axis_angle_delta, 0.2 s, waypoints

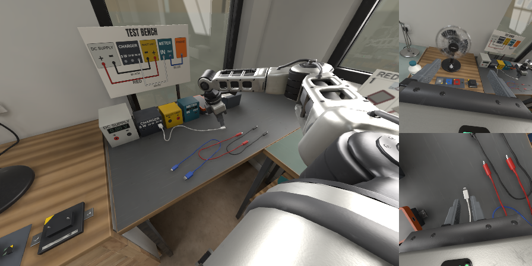R 443 -452 49, -13 -32 -94, -92 39 0, 25. L 209 368 437, 92 -26 -29, -27 -96 2, 110. Base. Head -39 41. Camera 106 -53 422, 59 -47 -66, -63 -78 0

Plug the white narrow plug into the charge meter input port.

right position: -0.3 -0.4 -1.5
left position: 0.1 -0.1 0.0
base: -0.1 0.0 0.0
head: 0.1 -0.1
